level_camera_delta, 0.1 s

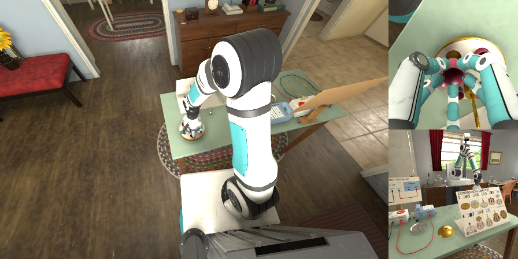R -9 745 456, 0 100 0, -10 0 100, 29, tips 0 -22 146, 21 -7 146, 13 18 146, -14 18 146, -21 -7 146. Base. Camera 837, 0 85 53, 100 0 0

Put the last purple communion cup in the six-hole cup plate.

R499524500500500500485t500504498i495502498m495494497r503495498l508502496
